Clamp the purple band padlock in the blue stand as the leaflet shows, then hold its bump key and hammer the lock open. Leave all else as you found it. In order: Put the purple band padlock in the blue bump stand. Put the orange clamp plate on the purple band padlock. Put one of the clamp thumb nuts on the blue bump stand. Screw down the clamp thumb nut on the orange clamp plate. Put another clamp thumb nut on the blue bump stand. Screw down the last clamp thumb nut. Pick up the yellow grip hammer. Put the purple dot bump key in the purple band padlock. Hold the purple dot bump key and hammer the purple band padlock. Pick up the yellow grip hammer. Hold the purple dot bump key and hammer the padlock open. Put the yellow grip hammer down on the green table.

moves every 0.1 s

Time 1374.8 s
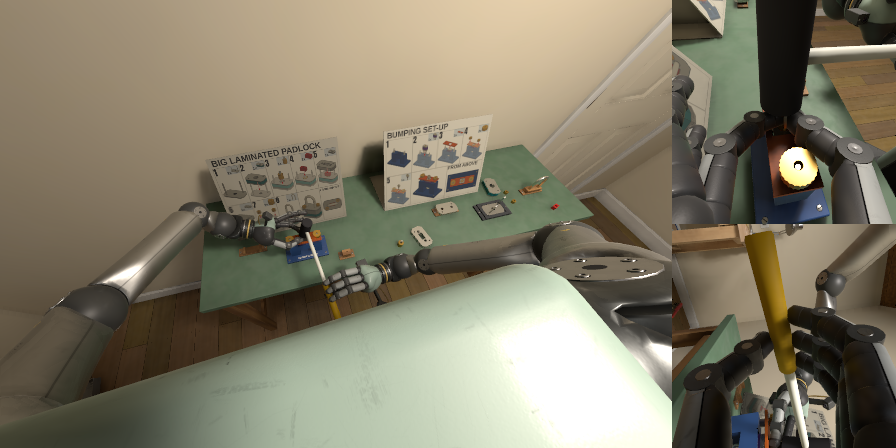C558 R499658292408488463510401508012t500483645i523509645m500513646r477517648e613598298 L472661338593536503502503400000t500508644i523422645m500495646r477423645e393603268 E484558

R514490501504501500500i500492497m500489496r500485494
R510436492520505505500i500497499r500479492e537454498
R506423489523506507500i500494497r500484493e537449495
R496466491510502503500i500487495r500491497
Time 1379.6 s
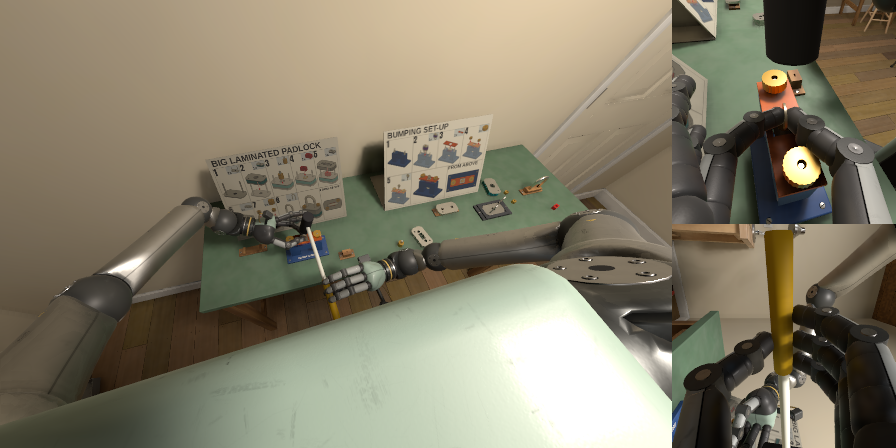C558 R498643289408491463513401492012t500484645i523514646m500513647r477512646e619589299 L473661338593536498497503400000t500509645i523423645m500494646r477423645e395601272 E484558

hold
hold
R498477498508502502500
R495453496516503503500
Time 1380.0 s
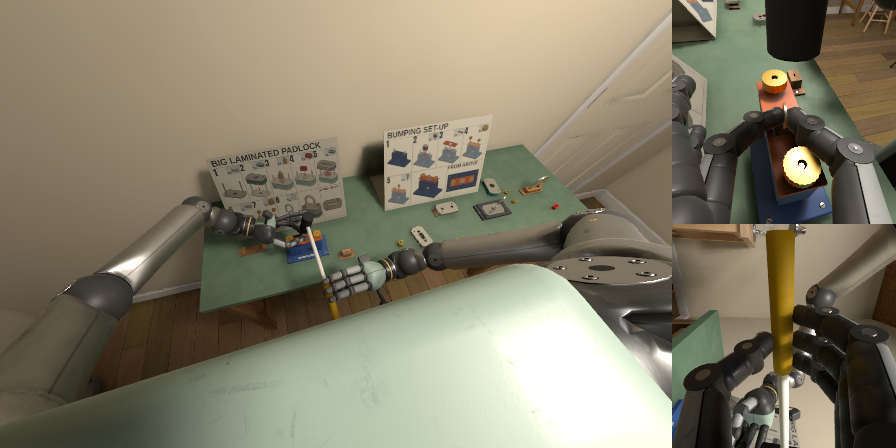C558 R498640289407492463513402488012t500483645i523515646m500513647r477512646e621587299 L473661338593536498497503400000t500509645i523423646m500494646r477423645e395601272 E484558

R479437493521504505500
R466441491520504506500
R477483494506501503500
R498532499490498497500
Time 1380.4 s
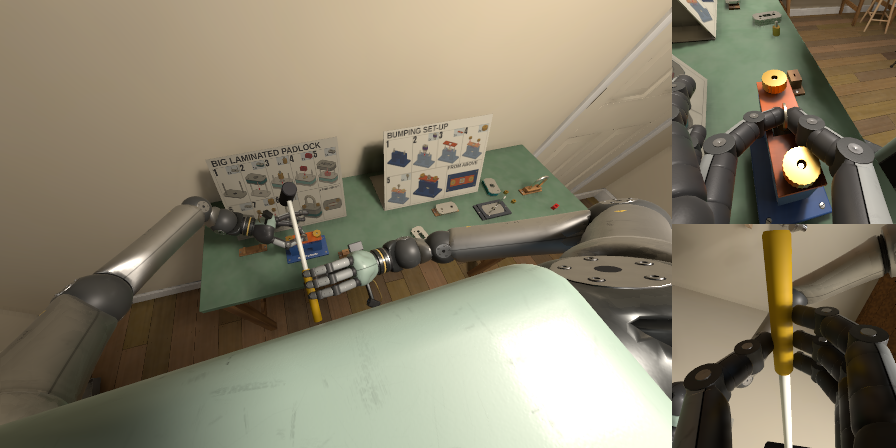C558 R488621287406494466518408466011t500484645i523514646m500513647r477513646e623583300 L473661338593536498497503400000t500509645i523423646m500494646r477423645e396601273 E484558

R516567506479496493500e484523504
R525580513475494492500
R528585517474494491500
R526558512482496493500
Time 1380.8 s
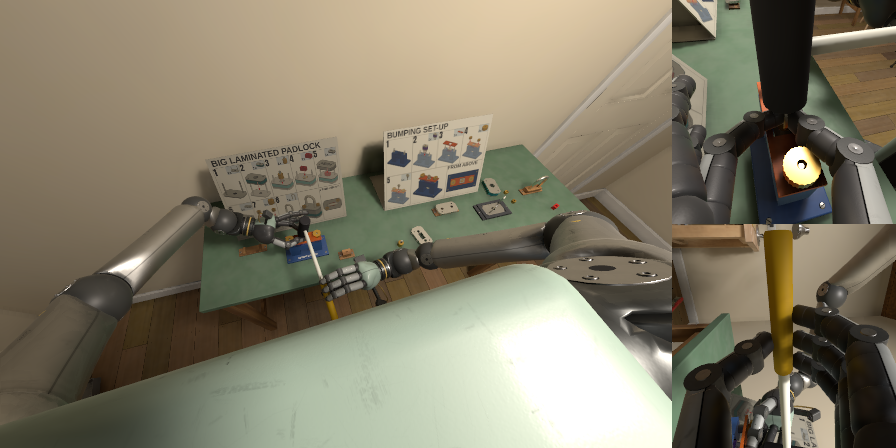C558 R497653292408492461508400502012t500484645i523513646m500513647r477514646e614595301 L472661338593536498497503400000t500509645i523423646m500494646r477423645e395601272 E484558

R520492502502500500500i500491496r500486494
R514435493520505506500i500496499r500480492
R510422490524506507500i500493498r500484494
R495470491509502503500i500487495r500490496
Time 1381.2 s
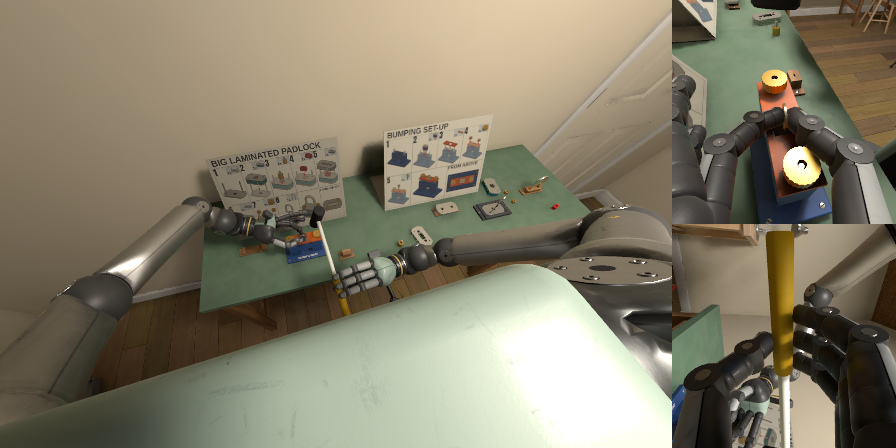C558 R504637291407494464513402484012t500484645i523515646m500513647r477512646e625581297 L472661338593536498497503400000t500509645i523423645m500494646r477423645e395601272 E484558

R480520495493498498500
R482527498491498498500
hold
R499501498
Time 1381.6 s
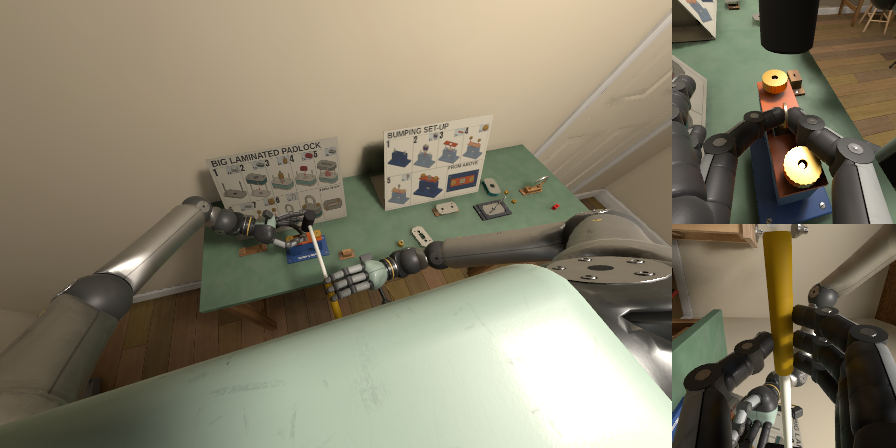C558 R499643290407493463511401492012t500484645i523514646m500513647r477512646e620588298 L473661338593536498497503400000t500509645i523423646m500494646r477423645e396601272 E484558

hold
L500499499500499500500t500487493i500498499m500514493r500498500
L500500497500491500500t500481489i500497498m500524486r500497499
L500500495500482500500t500477487i500498499m500529482r500499500
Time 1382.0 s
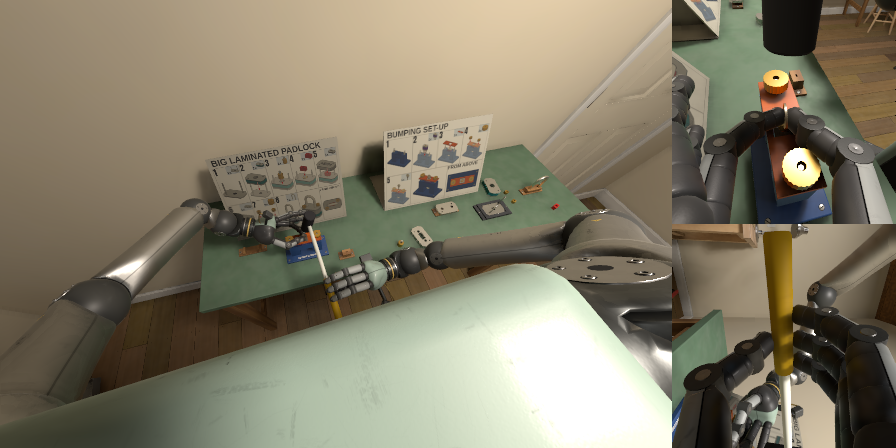C558 R499644290407493463511401492012t500484645i523514646m500513647r477512646e620588298 L473661338593536503502503400000t500509644i523421645m500495646r477421644e393603267 E484558

L499499494501478500500i500500499e484524443
L499499495501479500500i500501501r500501501
L499499497500487499500t500479488
Li500501501m500530481r500501500
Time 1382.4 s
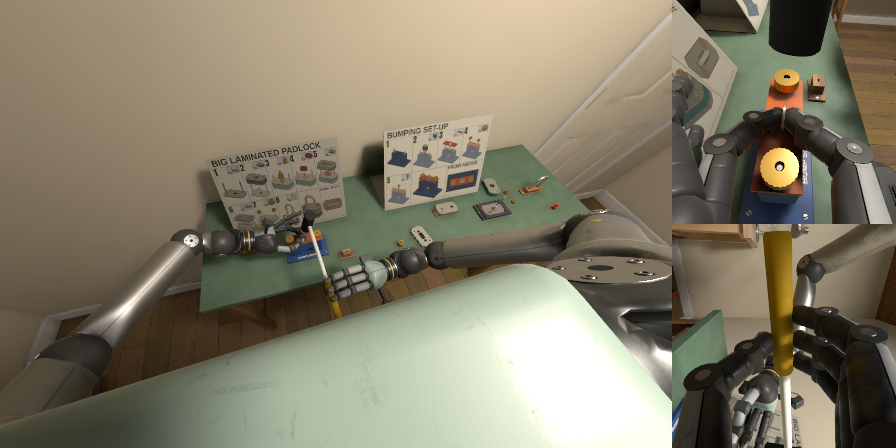C558 R499643290407493463511401491012t500484645i523514646m500513647r477512646e620588299 L473661338589536528528503404000t500507644i523421645m500494646r477421645e389611248 E484558

L499499499500499500500
hold
hold
L499497498
